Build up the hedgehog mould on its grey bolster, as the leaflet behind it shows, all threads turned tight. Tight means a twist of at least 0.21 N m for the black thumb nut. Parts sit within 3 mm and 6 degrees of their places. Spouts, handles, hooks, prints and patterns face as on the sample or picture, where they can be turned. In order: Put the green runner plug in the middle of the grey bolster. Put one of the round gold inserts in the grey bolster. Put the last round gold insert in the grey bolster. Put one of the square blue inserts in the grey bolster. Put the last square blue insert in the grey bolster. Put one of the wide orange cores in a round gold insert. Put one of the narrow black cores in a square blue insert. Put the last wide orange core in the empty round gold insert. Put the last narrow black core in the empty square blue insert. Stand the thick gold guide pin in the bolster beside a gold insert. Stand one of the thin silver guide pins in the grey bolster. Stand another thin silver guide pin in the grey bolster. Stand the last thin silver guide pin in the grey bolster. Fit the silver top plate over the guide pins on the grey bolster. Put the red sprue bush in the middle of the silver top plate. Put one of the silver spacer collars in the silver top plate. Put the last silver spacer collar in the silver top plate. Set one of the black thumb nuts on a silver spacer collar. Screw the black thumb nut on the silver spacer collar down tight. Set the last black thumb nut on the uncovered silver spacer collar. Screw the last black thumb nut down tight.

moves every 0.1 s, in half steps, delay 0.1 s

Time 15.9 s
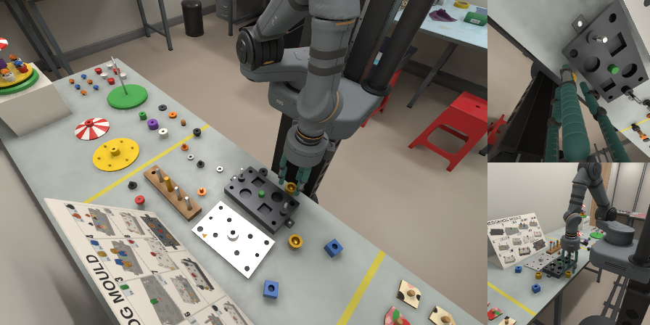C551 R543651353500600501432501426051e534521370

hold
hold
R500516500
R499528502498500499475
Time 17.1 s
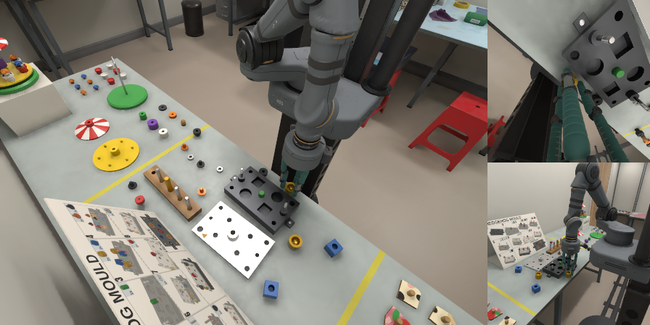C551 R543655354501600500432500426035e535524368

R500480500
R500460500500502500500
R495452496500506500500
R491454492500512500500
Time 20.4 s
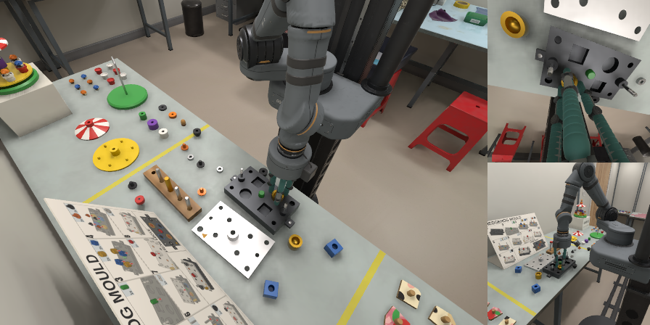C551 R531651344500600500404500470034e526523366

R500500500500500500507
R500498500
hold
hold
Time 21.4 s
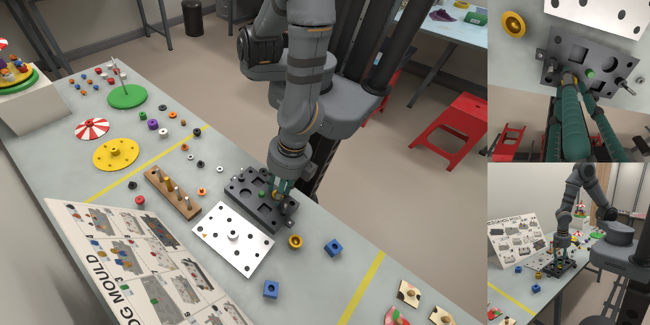C551 R531648344500600500404500470042e525520369

R503428490503502500509
R509440468
R517462443500504500500
R524482420500504500500
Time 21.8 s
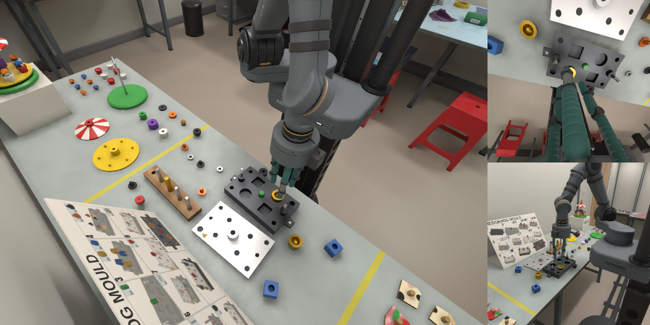C551 R533635339500600501404500471050e524515373

R527498407502506501500e515526439
R527514404e520538430
R523528412499504502500
R519552429497506500500
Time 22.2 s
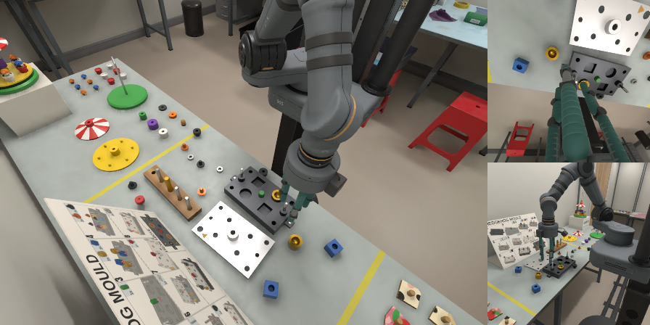C551 R538636320500600502403500475051e528522358

R515570449497506500500
R507564474
R502548491497502500500
R500526500
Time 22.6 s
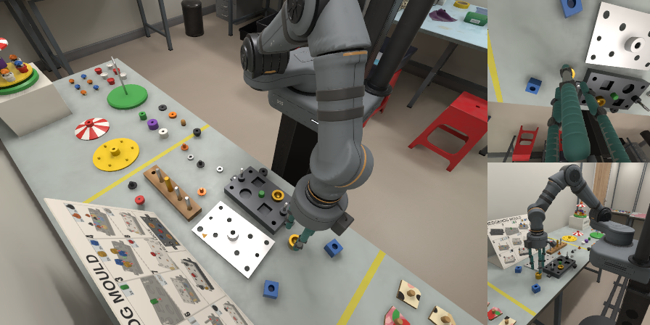C551 R541648311499600502402500478051e531531347

hold
R498502499498500499500
hold
R499500502
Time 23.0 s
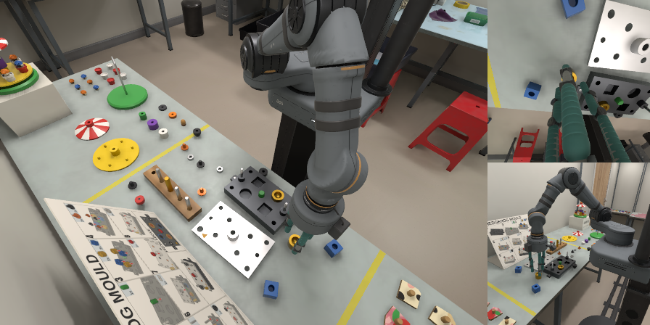C551 R541651311500600501402500479051e531532347

R500502503
R500514500
R500528500498500499475
R500524500
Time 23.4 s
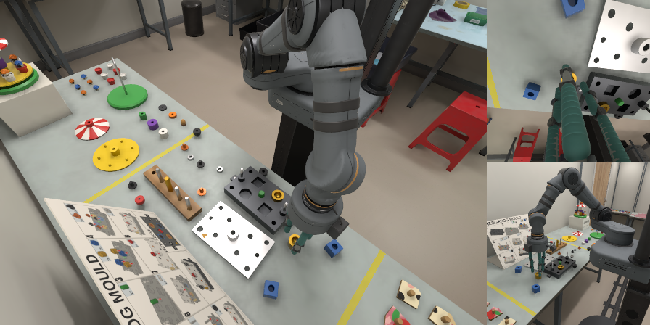C551 R541653311500600501402500479050e531534346

R499512502
hold
hold
hold
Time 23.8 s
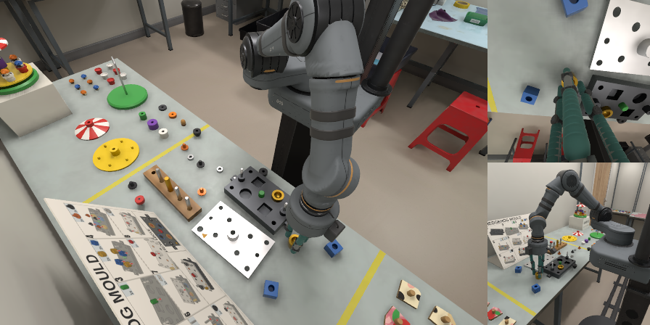C551 R541655311500600500402500479035e531535346

R499478502
R495452506
R484426518
R469414536
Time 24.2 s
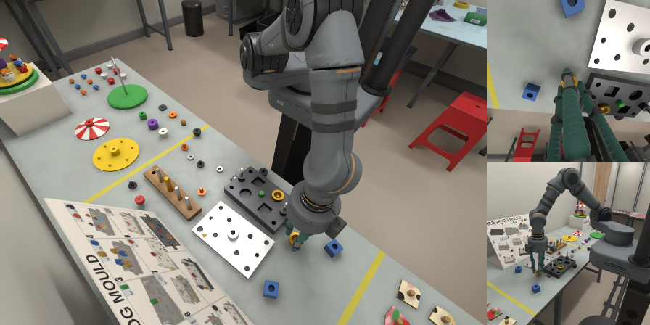C551 R540648312500600500402500479035e529528351

R450426555
R436450569
R428474578
R425490581
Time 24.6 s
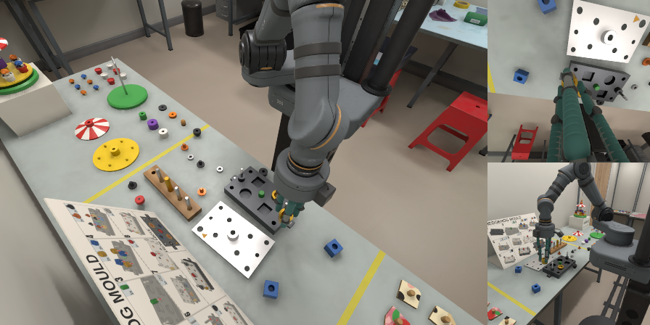C551 R528635324501600499402500479034e520518367

R424500582
R427508579503500503500
R439530568
R454550550
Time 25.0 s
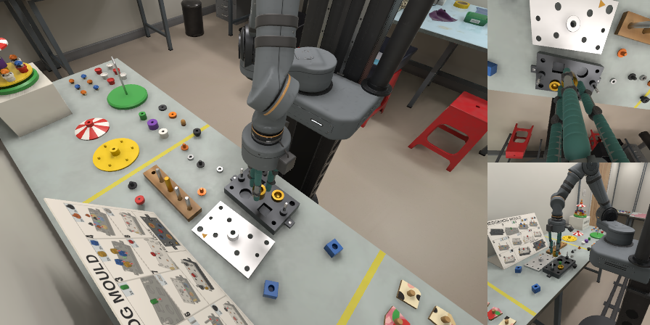C551 R512636342500600500402500479034e512516377

R475552526
R491542511e492528482
R499520502
R500504500
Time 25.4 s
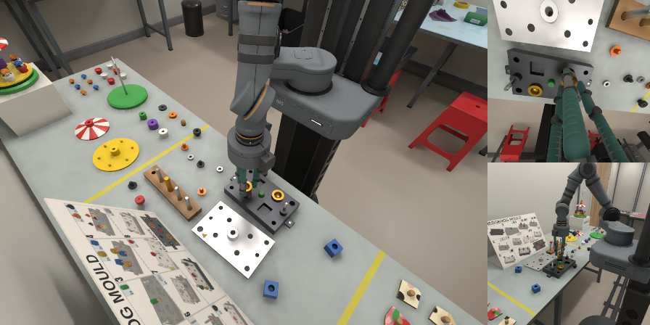C551 R507646347500600501402500479034e510520374

hold
hold
R501500498
R501504498
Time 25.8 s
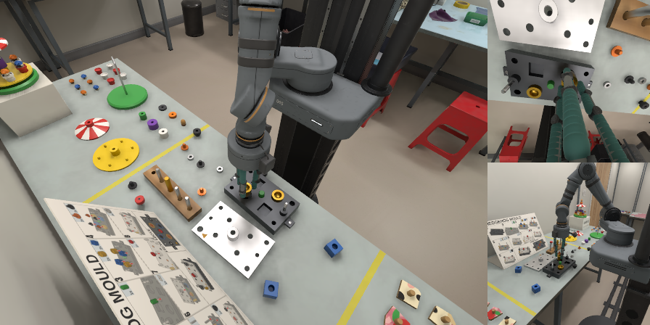C551 R507646347500600501402500479034e510521374

R501506498
R501508498
R500508500
R500508500
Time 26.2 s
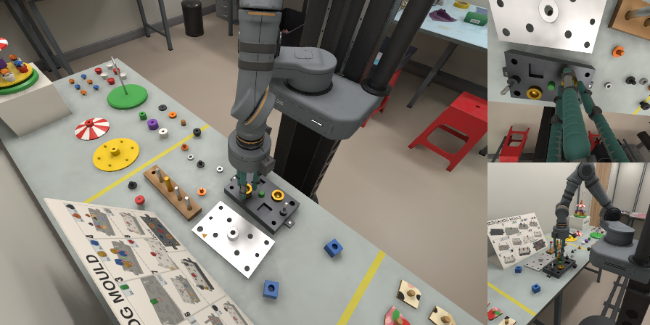C551 R508648346500600501402500479034e510522373

R500508500
R500508500
R500508500
R502506501
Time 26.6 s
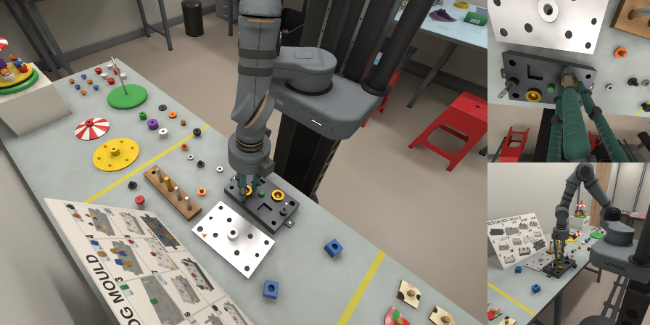C551 R508650346500600501402500479034e510523371

R502508501
R500508500
R500506500
hold
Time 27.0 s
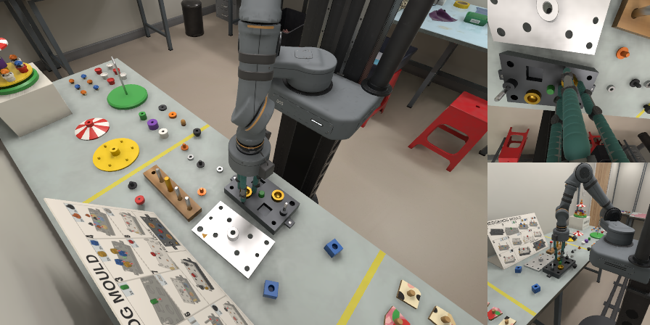C551 R508652347500600501402500479034e510524370

hold
R500500500501500498510
R500498500501500498508
R500498500500500500500
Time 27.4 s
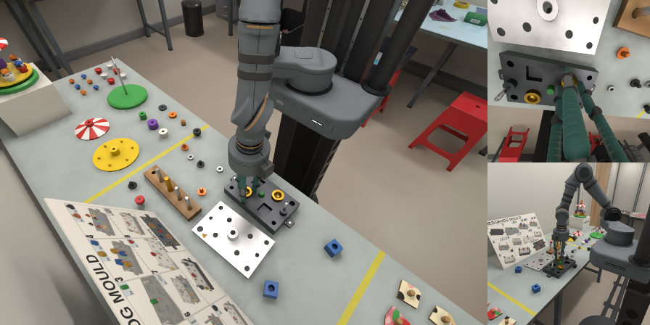C551 R508652347500600501402501479039e509524370

hold
hold
hold
hold
hold
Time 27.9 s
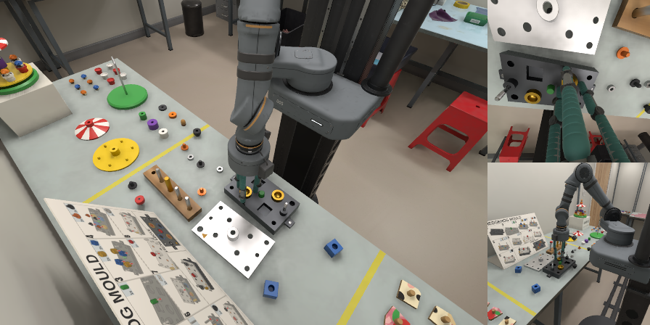C551 R508651347500600501402500479043e510524371

R500478500
R500458497
R503458484500496500500
R509470462500490500510
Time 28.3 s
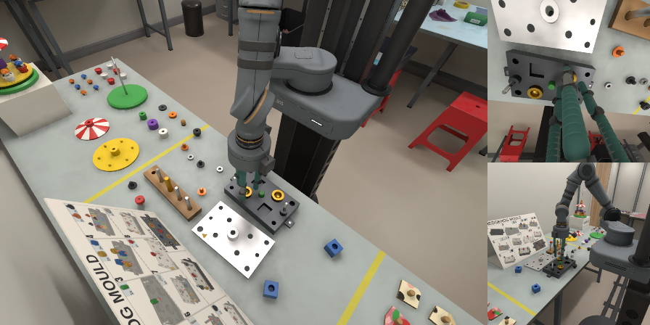C551 R508645345500600500403500478043e510520374

R517488431500482500500
R522500403502476501500
R526506393502472501500
R526506390500472500500
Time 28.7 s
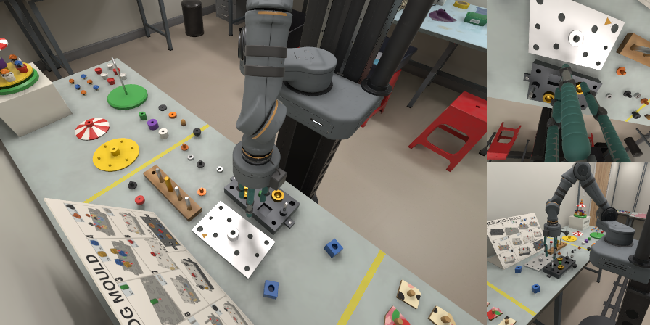C551 R512644327500600501408501461053e513523362

R526504393497472500500
R526504393497472500500
R526506390499472502500
R526506390499472502500
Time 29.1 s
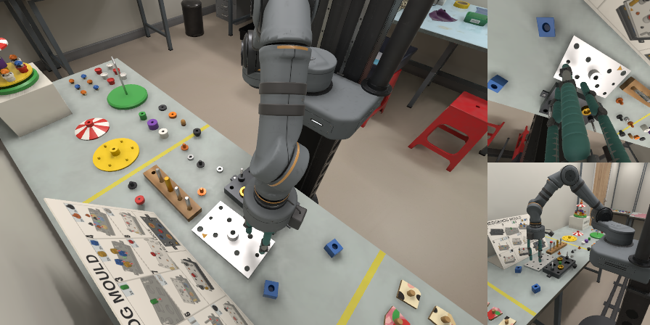C551 R518645303500600502418501443053e517531345

R525508395497472500500
R521512405497474500500
R514524435497480500500
R509532465497488500500
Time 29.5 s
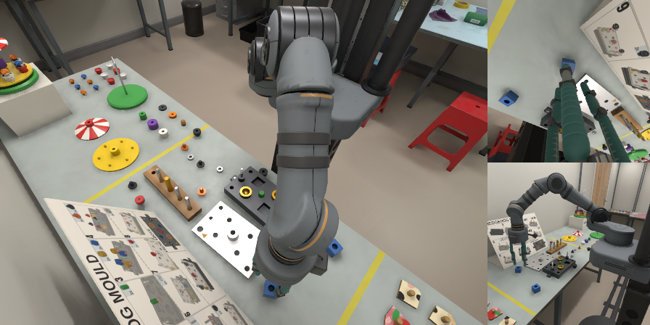C551 R523648284500600502430501428053e522541331

R500522487497494500500
R500506497
hold
hold
